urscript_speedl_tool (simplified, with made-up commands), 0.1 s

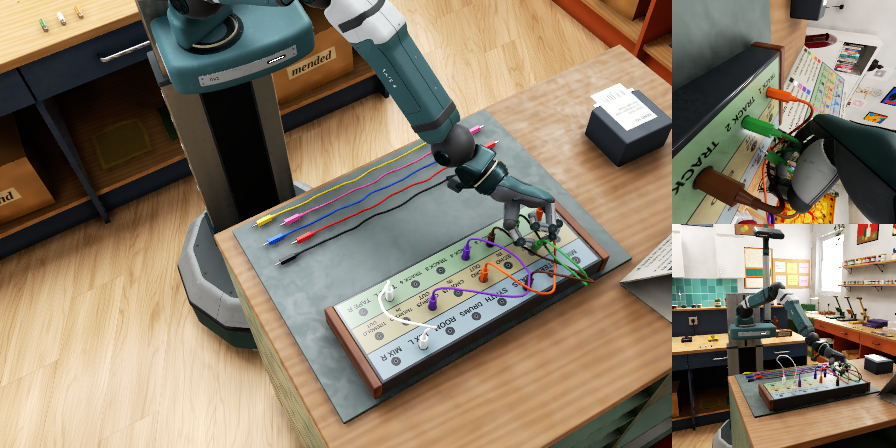R 280 1046 676, 18 54 -83, 98 0 21, 1, tips 18 34 107, 18 56 108, 6 45 62. Base. Camera 1147, -6 81 58, 100 7 0

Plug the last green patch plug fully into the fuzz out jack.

speedl(in_tool([0.021, 0.001, 0.013, 0.00, 0.00, 0.00]), a=5)
rq_move(255)
set_thumb([0.000, 0.000, 0.000])
set_index([0.000, 0.000, 0.000])
set_middle([0.000, 0.000, 0.000])
set_base([0.000, 0.000, 0.00])
